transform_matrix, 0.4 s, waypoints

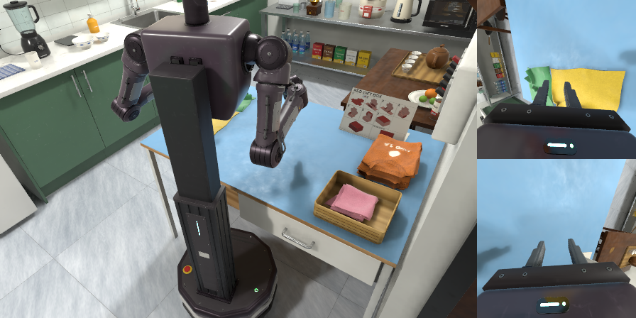R 398 -236 980, 46 0 -89, 89 0 46, 46. L 467 149 976, 54 -25 -81, -73 33 -59, 30. Base. Camera -826 -456 1739, 72 29 -63, 33 -94 -6
right matrix: 0.004 0.888 0.459 0.398 1.000 -0.002 -0.003 -0.236 -0.002 0.459 -0.888 0.980; gripper: 0.046
left matrix: -0.415 -0.734 0.537 0.467 -0.910 0.335 -0.246 0.149 0.001 -0.590 -0.807 0.976; gripper: 0.030
base: 0.000 0.000 0.000

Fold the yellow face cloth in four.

right matrix: 0.003 0.888 0.459 0.398 1.000 -0.003 -0.002 -0.236 -0.001 0.459 -0.888 0.980
left matrix: -0.414 -0.735 0.536 0.466 -0.910 0.335 -0.244 0.149 0.000 -0.589 -0.808 0.976
base: 0.011 0.009 0.205
